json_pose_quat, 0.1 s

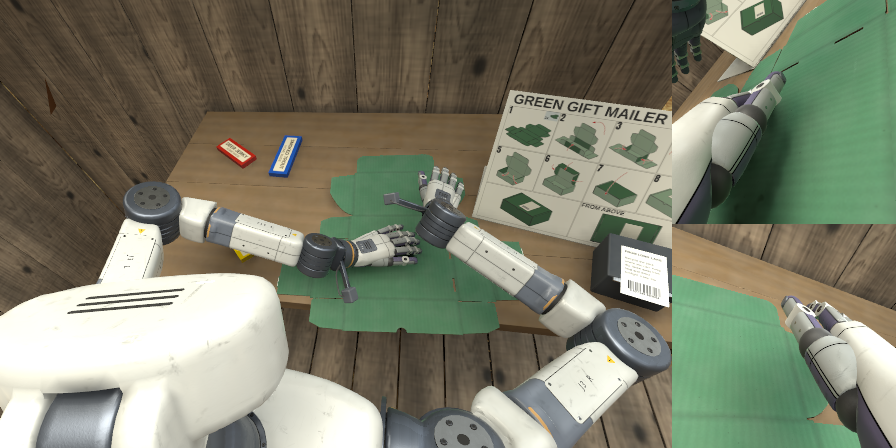R 617 -208 844, 33 17 -93, 91 -31 26, 30, tips 56 104 75, 27 143 97, 5 153 102, -17 144 97, -40 123 85. L 479 -132 779, 18 -26 -95, -50 80 -32, 12, tips 56 -104 74, 26 -127 112, 1 -135 118, -17 -135 108, -40 -123 85. Base. Camera 44 -145 1533, 58 17 -80, 15 -98 -10
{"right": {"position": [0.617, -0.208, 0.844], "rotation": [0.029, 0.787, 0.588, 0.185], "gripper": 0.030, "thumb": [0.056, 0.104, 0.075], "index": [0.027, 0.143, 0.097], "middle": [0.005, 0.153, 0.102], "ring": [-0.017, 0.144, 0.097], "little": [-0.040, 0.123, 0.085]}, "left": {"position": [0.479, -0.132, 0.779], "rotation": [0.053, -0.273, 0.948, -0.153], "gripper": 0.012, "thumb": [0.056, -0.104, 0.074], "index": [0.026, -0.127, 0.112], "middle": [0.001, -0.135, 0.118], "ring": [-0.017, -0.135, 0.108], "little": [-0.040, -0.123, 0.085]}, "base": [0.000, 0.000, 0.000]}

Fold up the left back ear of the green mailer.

{"right": {"position": [0.616, -0.207, 0.844], "rotation": [0.028, 0.787, 0.587, 0.185], "ring": [-0.017, 0.144, 0.098], "little": [-0.040, 0.123, 0.084]}, "left": {"position": [0.479, -0.134, 0.803], "rotation": [0.051, -0.273, 0.949, -0.149], "gripper": 0.007, "index": [0.027, -0.132, 0.107], "middle": [-0.001, -0.124, 0.124], "ring": [-0.017, -0.142, 0.101]}}
